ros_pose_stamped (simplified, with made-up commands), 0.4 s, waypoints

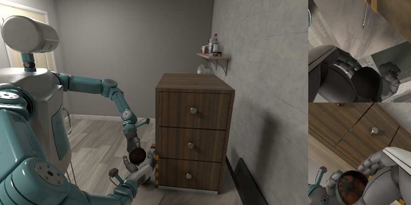R 435 -179 249, -2 100 6, 100 2 -4, 83, tips 15 -2 124, 21 96 125, 4 97 125. L 438 -161 247, 1 -99 11, 16 11 98, 63, tips 15 -8 125, 21 -86 125, 4 -86 125. Camera 333 -783 667, 26 92 -30, 96 -27 0
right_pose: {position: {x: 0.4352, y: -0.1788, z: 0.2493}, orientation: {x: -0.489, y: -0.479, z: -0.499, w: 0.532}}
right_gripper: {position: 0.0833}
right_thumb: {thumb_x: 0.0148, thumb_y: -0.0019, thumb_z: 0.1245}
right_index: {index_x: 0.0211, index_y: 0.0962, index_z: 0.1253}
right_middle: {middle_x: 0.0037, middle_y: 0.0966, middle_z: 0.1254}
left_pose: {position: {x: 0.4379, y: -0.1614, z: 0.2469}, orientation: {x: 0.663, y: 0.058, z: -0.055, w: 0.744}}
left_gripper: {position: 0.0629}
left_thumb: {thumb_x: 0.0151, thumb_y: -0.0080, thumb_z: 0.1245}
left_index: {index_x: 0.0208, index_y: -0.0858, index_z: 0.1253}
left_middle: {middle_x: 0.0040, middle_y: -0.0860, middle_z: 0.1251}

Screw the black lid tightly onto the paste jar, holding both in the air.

right_pose: {position: {x: 0.4358, y: -0.1842, z: 0.2503}, orientation: {x: -0.489, y: -0.479, z: -0.499, w: 0.532}}
right_gripper: {position: 0.0888}
right_thumb: {thumb_x: 0.0148, thumb_y: -0.0057, thumb_z: 0.1243}
right_index: {index_x: 0.0211, index_y: 0.0986, index_z: 0.1252}
right_middle: {middle_x: 0.0037, middle_y: 0.0994, middle_z: 0.1252}
left_pose: {position: {x: 0.4379, y: -0.1614, z: 0.2468}, orientation: {x: 0.663, y: 0.059, z: -0.055, w: 0.744}}
left_gripper: {position: 0.0479}
left_thumb: {thumb_x: 0.0181, thumb_y: -0.0489, thumb_z: 0.1152}
left_index: {index_x: 0.0200, index_y: -0.0568, index_z: 0.1204}
left_middle: {middle_x: 0.0048, middle_y: -0.0701, middle_z: 0.1221}
